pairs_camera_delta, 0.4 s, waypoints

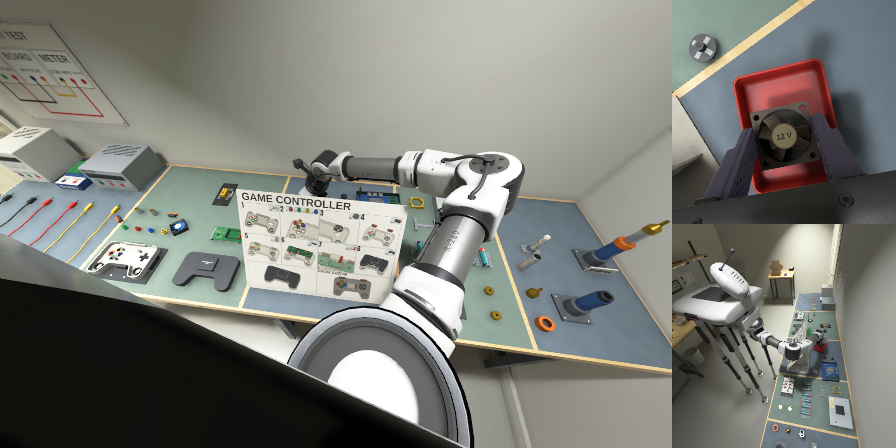R -108 -70 782, -37 37 85, 50 -70 52, 49. Base. Head 21 54. Camera 659, 0 -59 -80

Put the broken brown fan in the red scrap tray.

position x=-3 y=+3 z=+3 rotation rx=+0.1 ry=-0.1 rz=-0.3 grip=-5 | base forward=-1 left=+0 turn_left=+0.0
